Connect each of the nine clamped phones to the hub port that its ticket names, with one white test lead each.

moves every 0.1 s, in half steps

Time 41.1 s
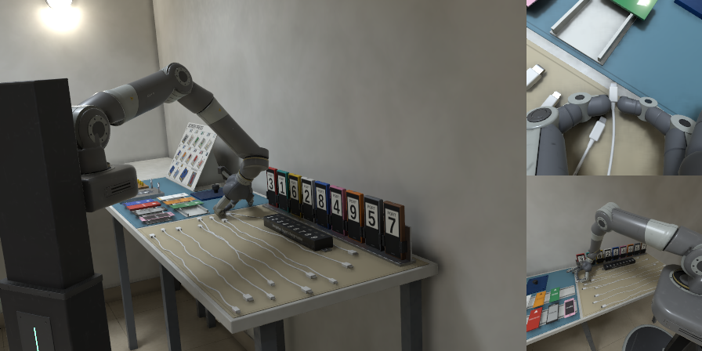C511 R456634761451574546558488581007t500484658i530624657m500514660r470624657e431513690

Rt500504500m500495500
Rt500499500m500498499
Rt500504497i500498502m500491495r500496503
Rt500508494i500494505m500485490r500493506
Rt500511493i500490508m500482488r500492506
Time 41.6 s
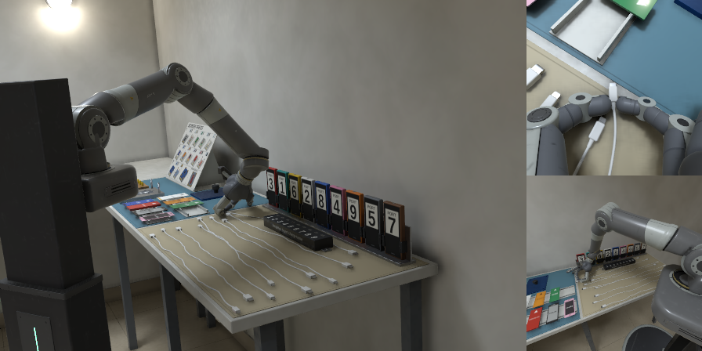C511 R456634761451574546558487581005t500484658i530621661m500512660r470621660e431513690

R500498500r500492506
R500492500t500512493i500492506m500481488r500492506
R498484500i500492505r500492506
R498474500i500492505r500492505
R500466500t500510494i500492505m500485491r500492505
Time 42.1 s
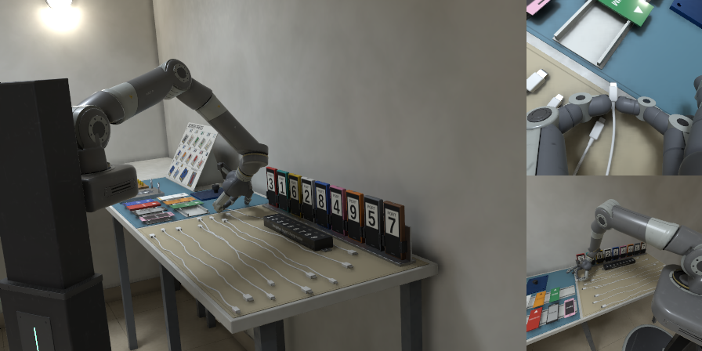C511 R456629761452574547558487581004t500484658i530608670m500512660r470610668e430510690

R500462500t500506496i500492505m500490495r500492505
R500472500i500492505m500491495r500492505
Ri500494503r500492505
Rr500491504
hold
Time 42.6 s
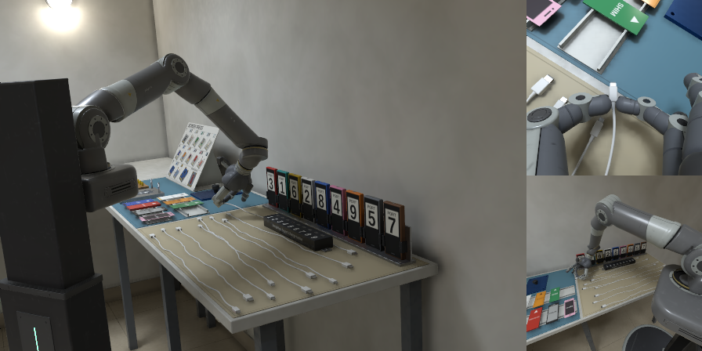C511 R456625761451574546558487581004t500484658i530598675m500512660r470597675e430506689

R502498500i500497501r500495502
R504484498
R506466494i500497501
R519444483504500494500
R532434470507502486500
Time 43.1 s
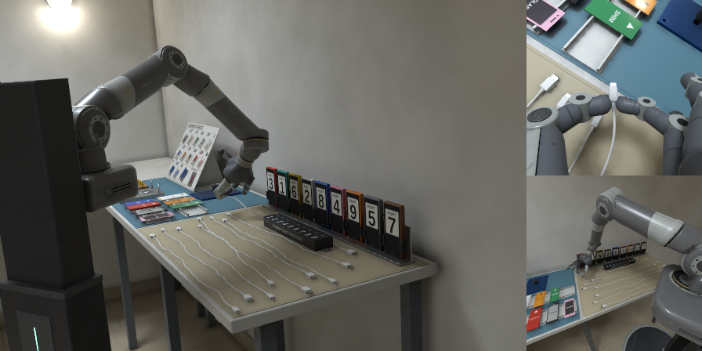C511 R458618759453574547558485580004t500484658i530595676m500512660r470594676e429500687

R540434462513506475500
R540444460518508465500
R540452458516510459500
R542458458514510455500
R544462456512512455500e445442479
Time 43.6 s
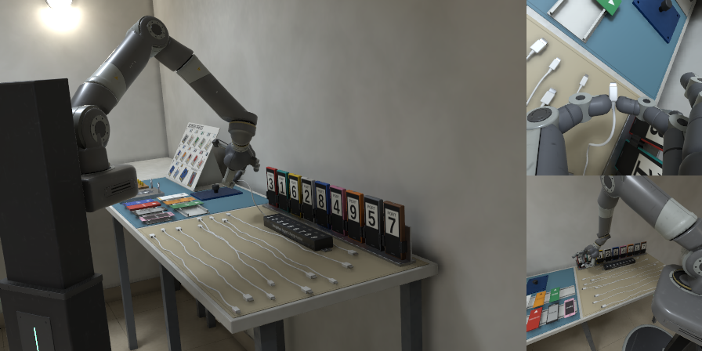C511 R471602747487577562552452570004t500484658i530595676m500512660r470594676e418478680

R546464454510514454500t500507495m500489494e445452483
R549464453507514452500t500509495m500487493
R553464451501514452500t500510494m500485492
R557466449496512454500t500511493m500483490
R561466447490510453500t500512492m500481488e443492509
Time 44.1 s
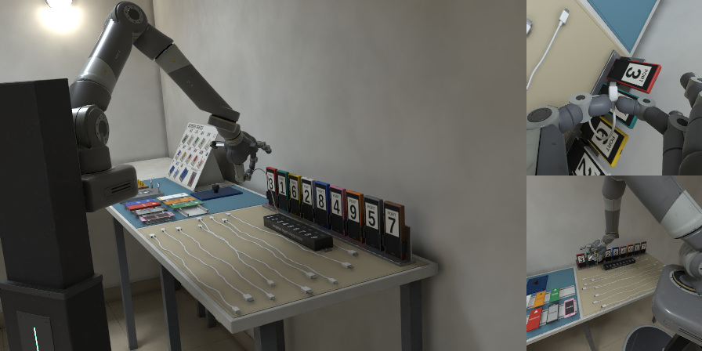C511 R487592733528572563534431564004t500484658i530595676m500512660r470594676e405468676

R563466445484506453500t500513492m500480488e439502519
R565468447478504455500e445512523
R567472447472500458500e454520528
R565474447468494462500e462528530
R563476451468490466500e470532530
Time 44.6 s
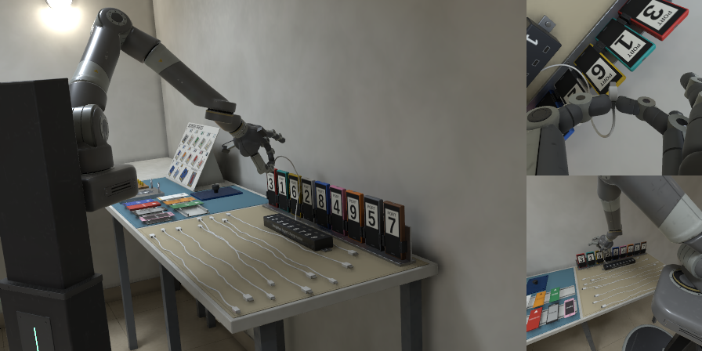C511 R505583717555570547508440580004t500484658i530595676m500512661r470594676e392471681

R561480453466486468500
R558484455464482470500
R556486457463480472500
R554490457465478474500e502548534
R552492457465476476500e510552535
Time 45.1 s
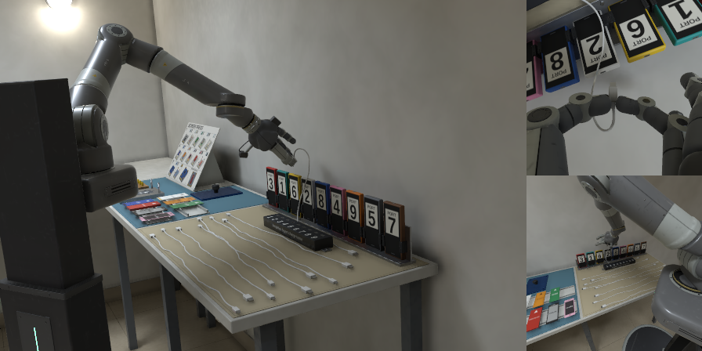C511 R521579704565568535479472594004t500484658i530595676m500512661r470594676e391481689

R554496455467472478500e520552531
R557500453469472480500e533552526
R561508447475476485500e549550519
R561518447483482487500
R550528459490490491500
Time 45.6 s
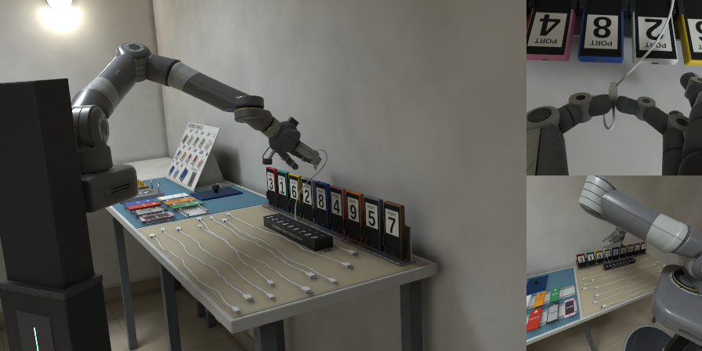C511 R536582690567566533456499590004t500484658i530595676m500512661r470594676e403495695

R531534474t500512492i500499500m500482489
R513528487t500511493m500483490
R504520494t500508495i500498501m500489494r500498501
R500510498t500506496i500499501m500491495r500499501
hold
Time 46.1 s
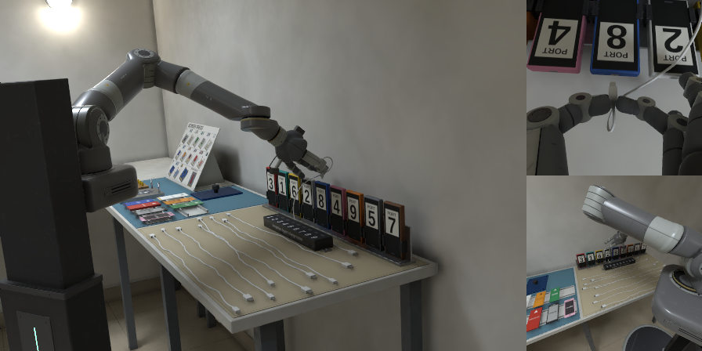C511 R540587688567566533455500590004t500484658i530593677m500512661r470594677e409500696

Ri500501500
R500500500
hold
R502504500502498502500
R502506500506494504500
R502508500508492504500
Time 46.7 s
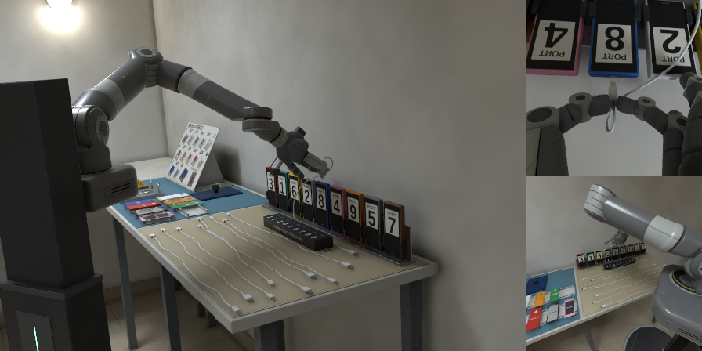C511 R540588688565566537453497588004t500484658i530594677m500512661r470593677e411499695

R504508500508492504500r500501499
R502506500504494502500
R500506500
R498506500
R498506500
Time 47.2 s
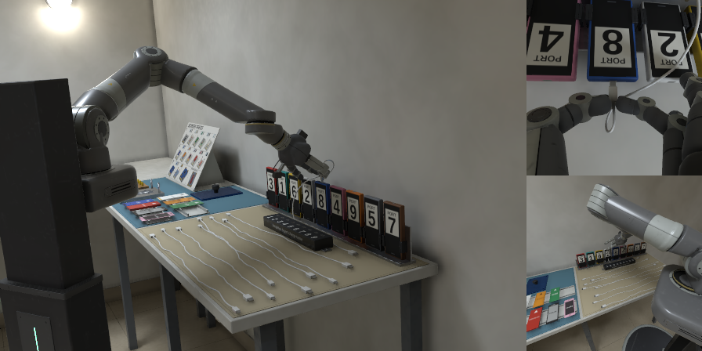C511 R540590688563566541450494587004t500484658i530594677m500512661r470594676e415499693

hold
hold
R500504498500498500500t500508495m500488493
R500504498500498502500m500487493
R500504500496500508500t500509494m500486492
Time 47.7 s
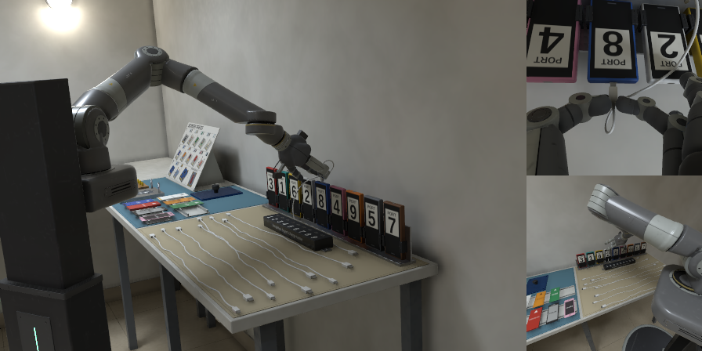C511 R540591688562567541450494586004t500484658i530594677m500512661r470594676e416499693

R502502502491502514500t500510494m500484491e500496500
R502502502485504519500t500511493m500483490
R500502502481506525500
R500502502479506527500
R502500502479506525500
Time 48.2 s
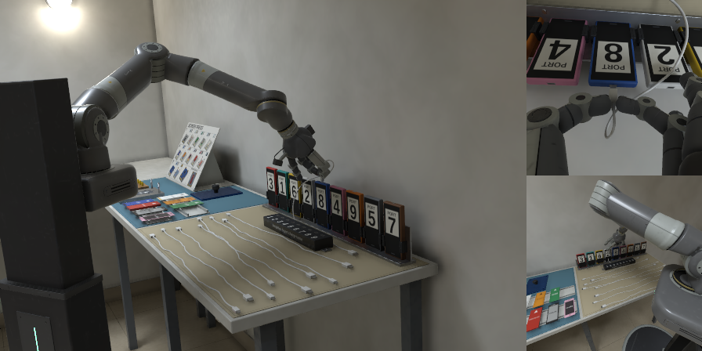C511 R540591688548584527454497589004t500484658i530594677m500512661r470594676e417496691

R502502500479506525500
R502502500479504525500
R502502500479504525500
R502502500479504525500
R500502502481502525500
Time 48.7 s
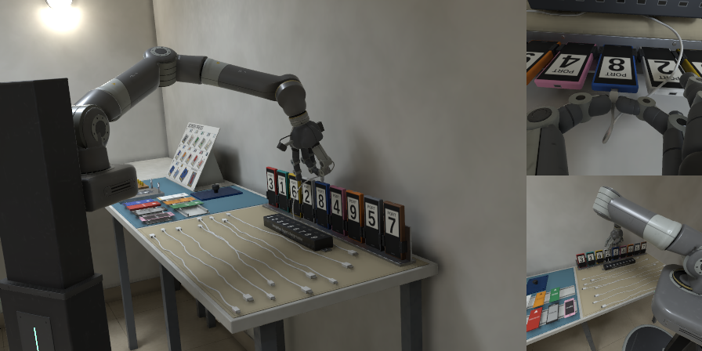C511 R540591688528596508457505590004t500484658i530594677m500512661r470594676e424500690

R500502500483502525500
R502504500485500527500
R502504500487500525500
R502504498493500516500
hold
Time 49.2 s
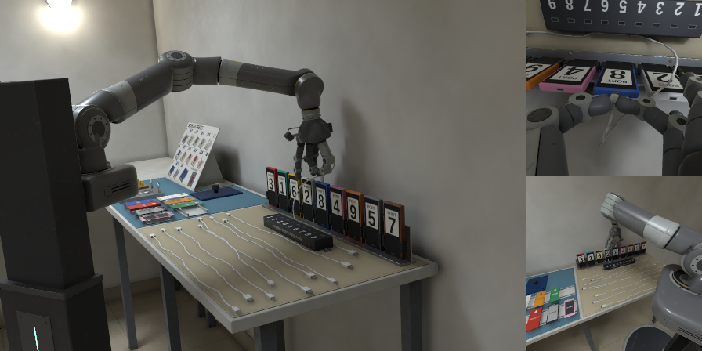C511 R540591687509600497457507590004t500484659i530594677m500512660r470594676e436504684

R498504500500500502500
Rm500484491
hold
hold
R498504504492500498500t500513491i500501499m500482489r500501500
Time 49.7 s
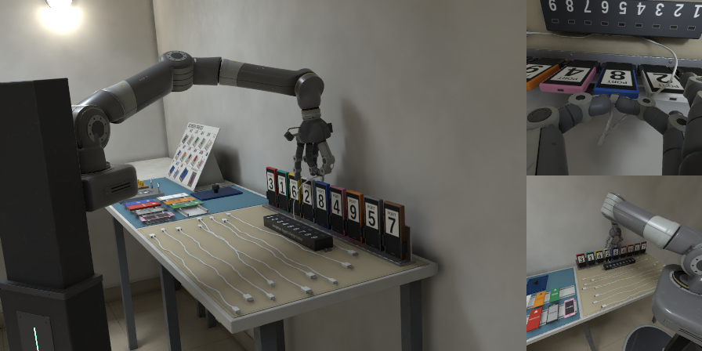C511 R539591687509599496457508590004t500484659i530594677m500512660r470594676e436504684

R498506504486500493500t500516489m500476485
R498508506490500493500t500517489m500474483
R498512504496500498500r500499500
R502518504
R504520506
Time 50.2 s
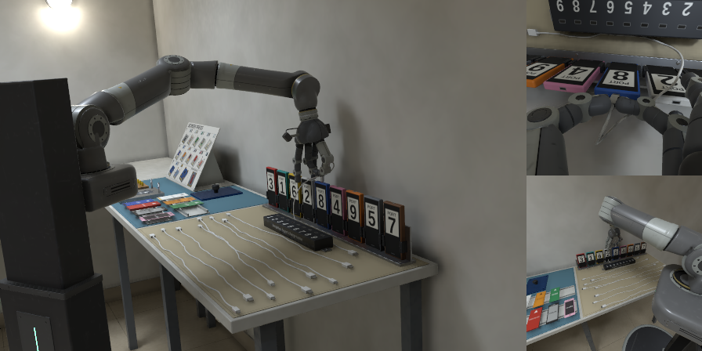C511 R539591688513599489458515589004t500484659i530595676m500511660r470594676e434507687

R502522506t500518488i500499500
R500526504
R500524504
R500528504
R502528506
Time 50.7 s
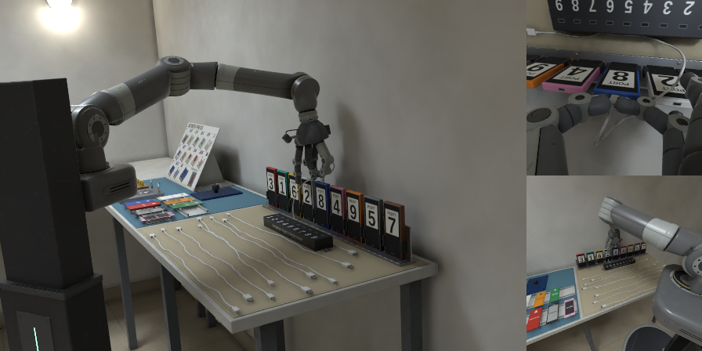C511 R539592688513599489458516589004t500483658i530594676m500511659r470594676e434507687

R506528506
R504522506
R502516504
R502512504
R500506504
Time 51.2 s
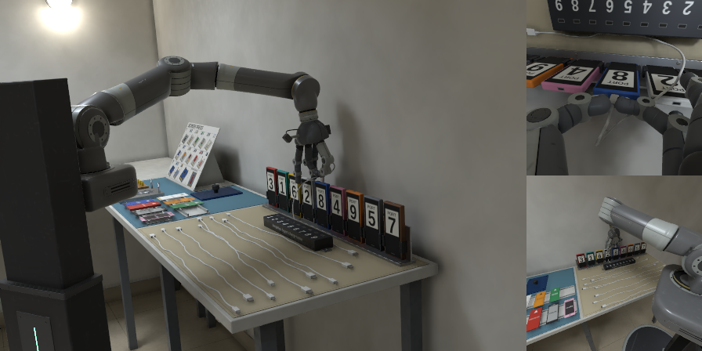C511 R539592688513599489458516589004t500484659i530594676m500511660r470594676e434507687

hold
hold
R500504502t500514492m500480488
R500500502t500505497m500493496
R500496504t500499500m500501500
R500488504t500498500m500502500
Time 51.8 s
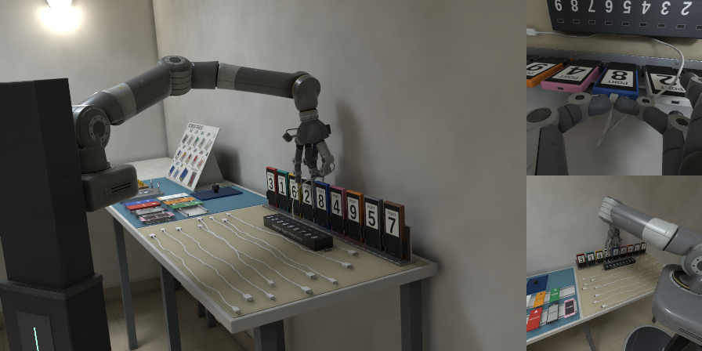C511 R539591688512599489457515589005t500483659i530594676m500511660r470594676e434507687

R500476502t500496500m500504500
R498464502t500494500i500504498m500507500r500504498
R496452502t500490499i500514493m500512500r500517491
R492440500t500492499i500522488r500520489
R475428487t500495499i500519489r500517490
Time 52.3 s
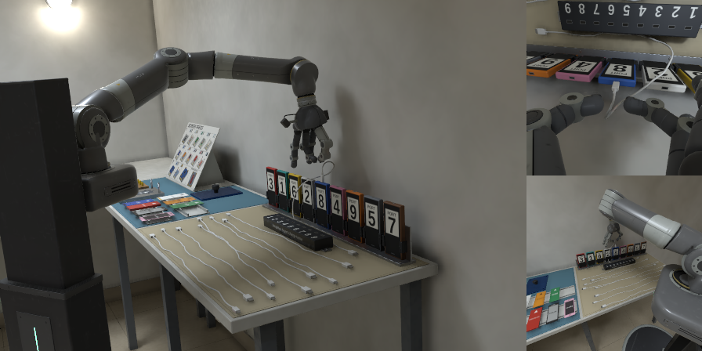C511 R538578688512599489457515589026t500474658i530610668m500523660r470611667e432501686

R458422470i500514491r500513490
R450428453504510500500i500510492r500511492e450446499
R453442443508522502500i500507494r500508493
R469466450510534503500
R484484463514542503500i500505496r500501499
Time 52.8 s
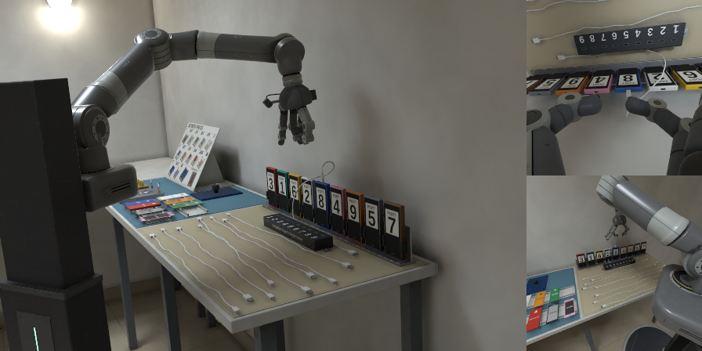C511 R527564677511599494471509595028t500473657i530620661m500524660r470621660e421487684

R491496474516544503500r500503497
R493500476518544503500r500503497
R493502478518544503500r500505496
R493502480520544503500r500503497
R495504480520544501500
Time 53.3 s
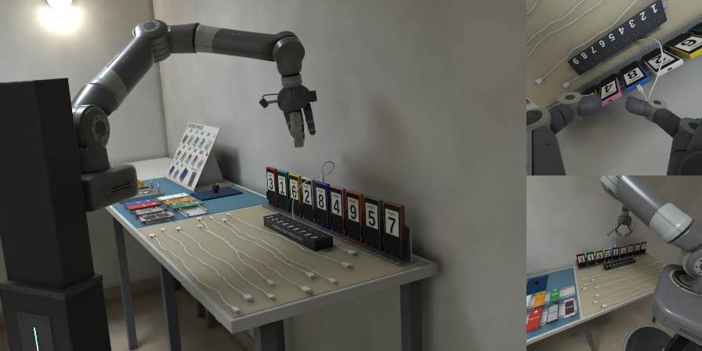C511 R525563670509599508518490598028t500473658i530625657m500524660r470621660e422481680

R495506478520544501500r500505496
R495506478522542503500r500505496
R497508480524542503500
R497510480524542501500
R495512480524540501500e499486488
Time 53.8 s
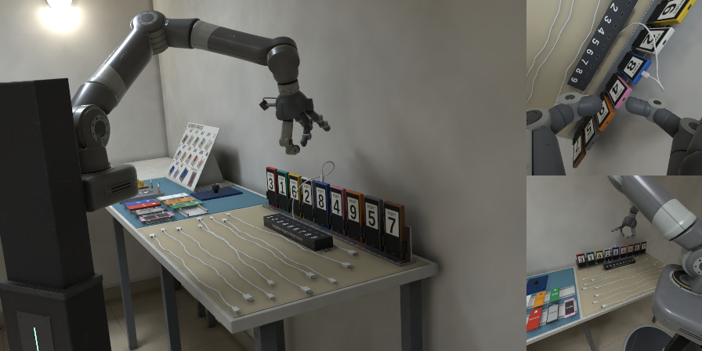C511 R524565665514596523552473581028t500473658i530625657m500524660r470625657e422475675

R495512480524540501500
R497514480524540503500
R497516480526538503500
R497516478528538501500
R497520480528538503500
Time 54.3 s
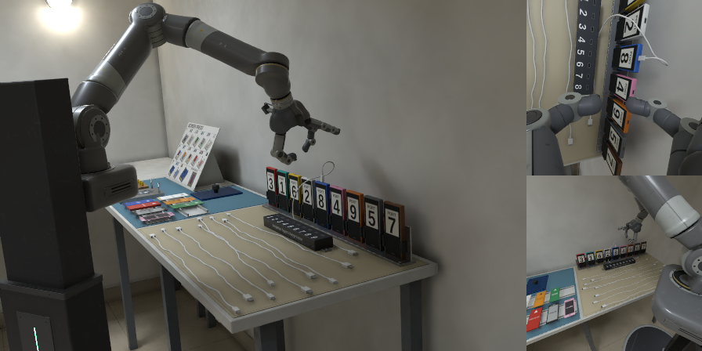C511 R523570660525588541580457543028t500473658i530625657m500524660r470625657e423471670

R497520480530538504500
R497524480532536504500e519490473
R497526478532536506500
R499528476532534510500
R499532476534530510500
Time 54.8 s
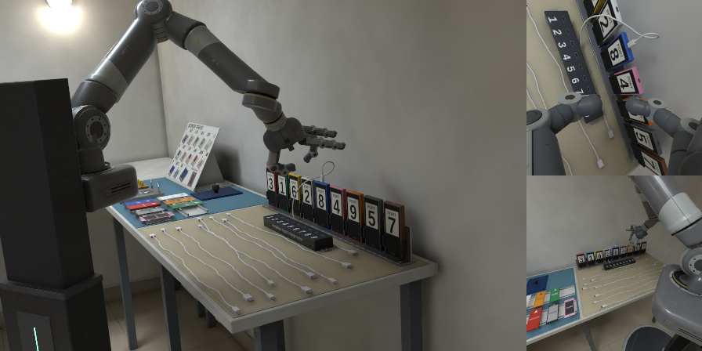C511 R523577654537575555590456500028t500473658i530625657m500524660r470625657e429468661

R501538476535528514500
R501542476537524518500
R501546476535518526500e577530448
R503550476532512532500e581542446
R505554478526504539500e579550444
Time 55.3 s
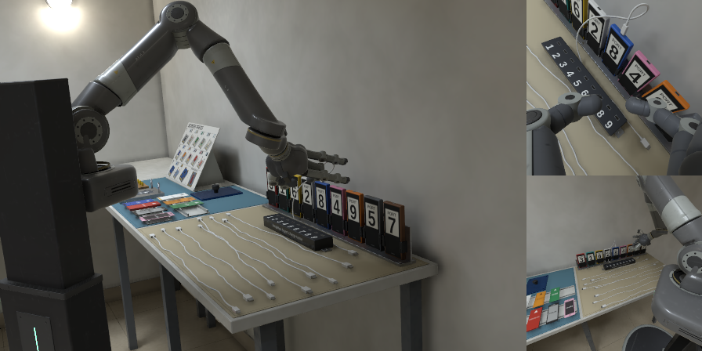C511 R523589648532563571594483472028t500473658i530625657m500524660r470625657e448474647

R505556478518498543500e575556448
R505560480510494545500e566560455
R505564484504492544500e560566463
R505576486500494532500e551572477
R503582490499498516500
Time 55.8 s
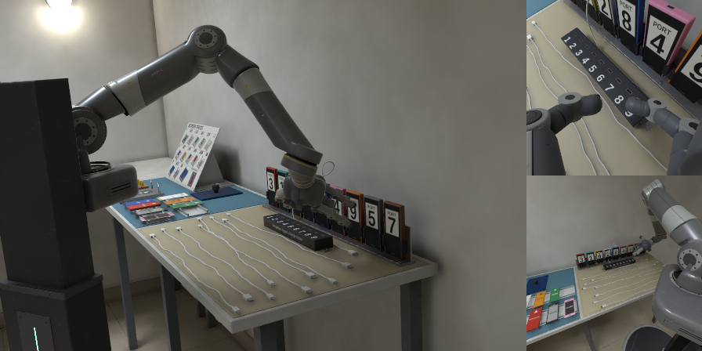C511 R524608644505565576595520477028t500473658i530625657m500524660r470625657e466491636

R500568496
R500546496
R500522498
R500506500498500500500
hold
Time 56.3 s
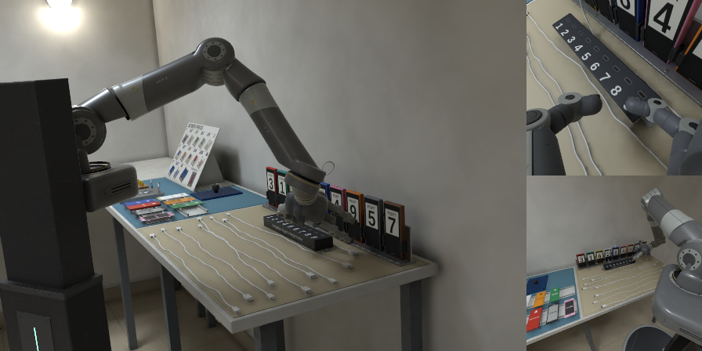C511 R524617643504565576595521477028t500473658i530625657m500524660r470625657e470499634

hold
R500510500
R500518500
R500520500
R500518500
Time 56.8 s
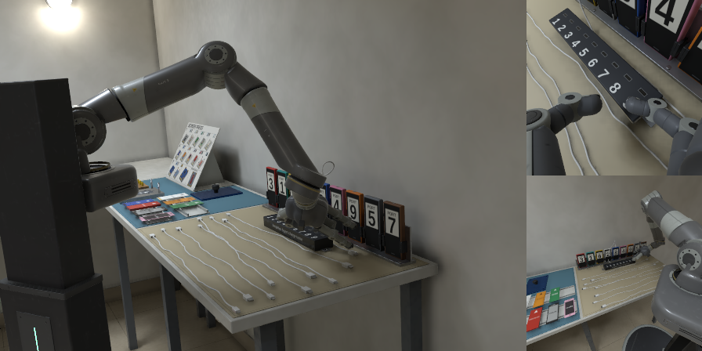C511 R524620643504565576595521477028t500473658i530625657m500524660r470625657e471502634

R500514500
R500510498
R498506496
R498504494
R499504488
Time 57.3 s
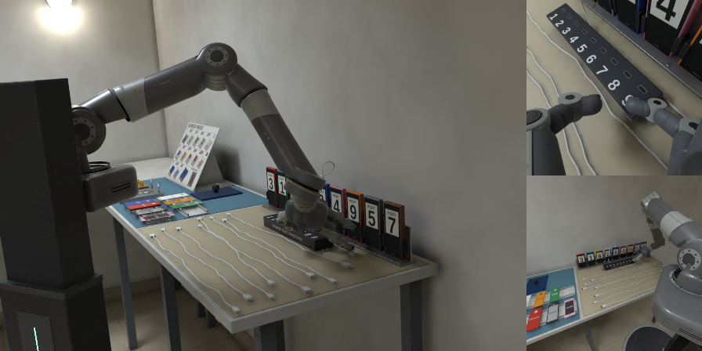C511 R524622642505566575595520477028t500473658i530625657m500524660r470626656e471503634

R499502482
R499502474
R498502466r500499501e509510482
R498502458
R501504452
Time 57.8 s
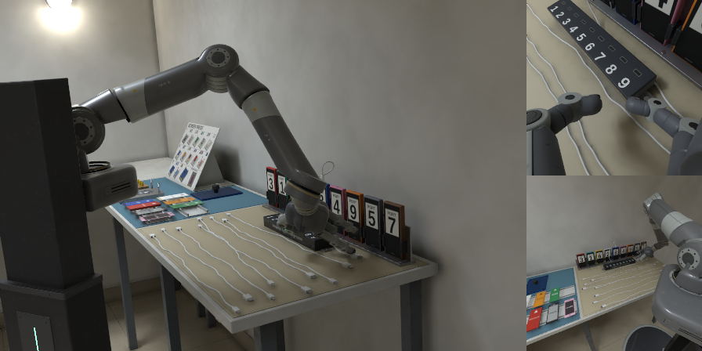C511 R524622635505566575595519477028t500473658i530625657m500524660r470625656e473504630

R501502448r500500499
R501502448r500499500
R501504448
R503504448r500498501
R505504450
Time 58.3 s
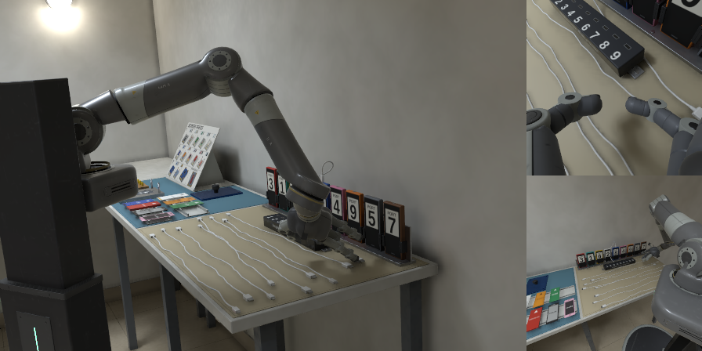C511 R525622621505566575595520477028t500473658i530625657m500524660r470624657e475506621

R507500450r500500501
R507498450r500502499e506512468
R507500450e506516470
R506500458
R506500464
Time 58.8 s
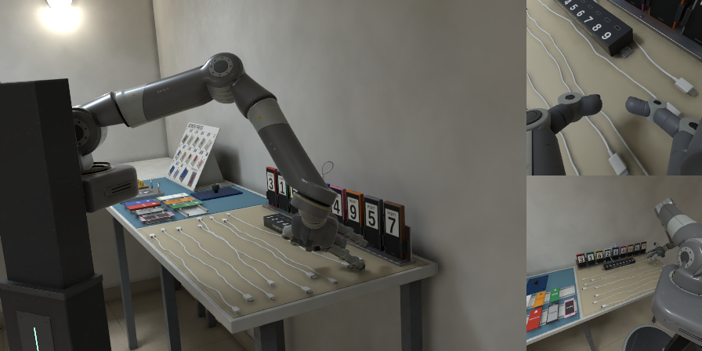C511 R527622607504565576595521477028t500473658i530625657m500524660r470625657e477510612

R505498476
R505500484
hold
R498498498
R498488502
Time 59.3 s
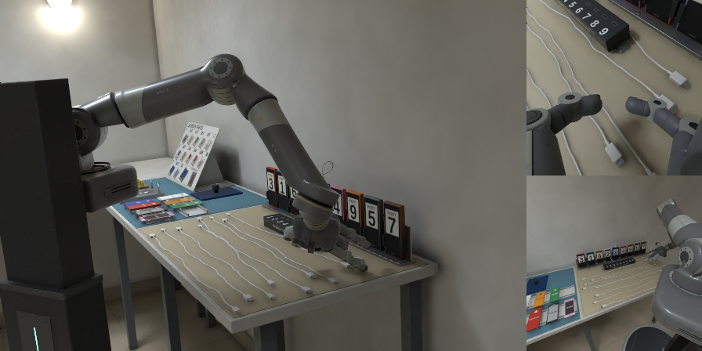C511 R527622604504565576595521476028t500473658i530625657m500524660r470625657e477511609

R496474504
R486454505
R478440505
R484458503
R494486502
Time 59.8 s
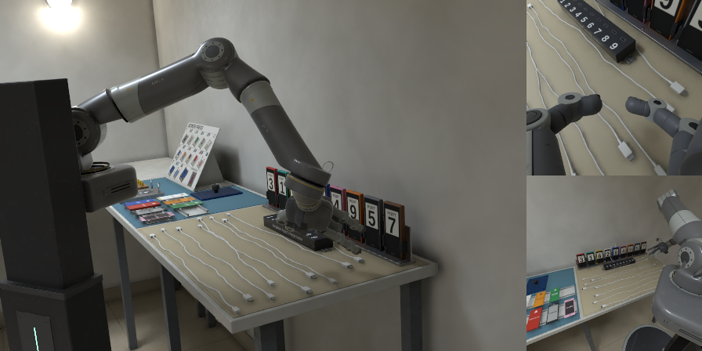C511 R524611605505565575595521476028t500473658i530625657m500524660r470625657e474501611

hold
hold
R503502512
R508504528
R517510549e500506532
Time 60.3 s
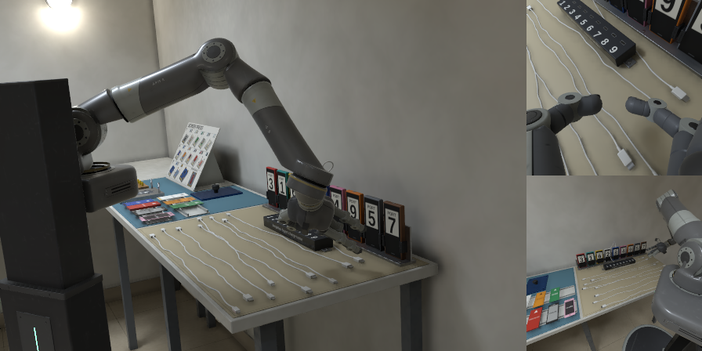C511 R525612609504565576595521476028t500473658i530625657m500524660r470625657e474501612

R523512563e502512542
R522516569
R520522567
R519524555
R516522541
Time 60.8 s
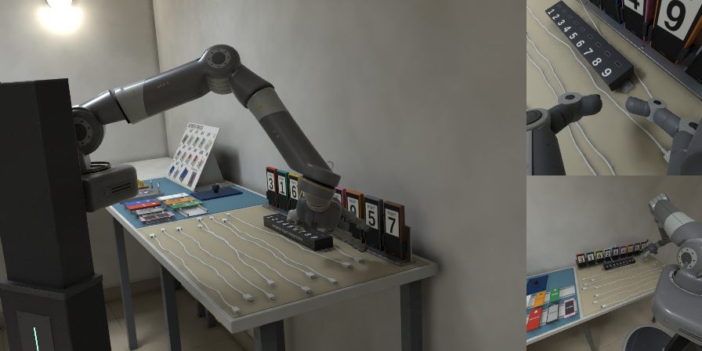C511 R531617626504565576595521477028t500473658i530625657m500524660r470625657e475505622

R509520526
R503520514
R500518504
R498514500
R494508496
